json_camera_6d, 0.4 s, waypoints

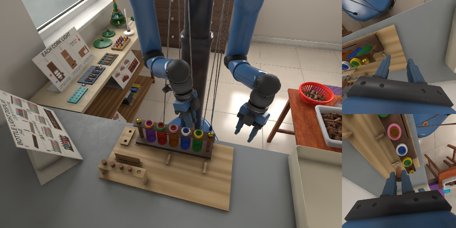R 77 30 798, 24 75 62, 50 -64 58, 18. L 286 80 808, -11 77 62, 72 50 -48, 46. Base. Camera 855, -3 -67 -74
{"right": {"position": [0.077, 0.030, 0.798], "rotation": [-0.829, -0.172, 0.532, 0.503, -0.643, 0.578], "gripper": 0.018}, "left": {"position": [0.286, 0.080, 0.808], "rotation": [0.683, -0.395, 0.614, 0.722, 0.495, -0.484], "gripper": 0.046}, "base": [0.000, 0.000, 0.000]}

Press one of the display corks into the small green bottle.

{"right": {"position": [0.111, 0.014, 0.810], "rotation": [-0.828, -0.169, 0.534, 0.502, -0.646, 0.575], "gripper": 0.000}, "left": {"position": [0.286, 0.080, 0.808], "rotation": [0.683, -0.395, 0.614, 0.722, 0.496, -0.484], "gripper": 0.046}, "base": [0.000, 0.000, 0.000]}
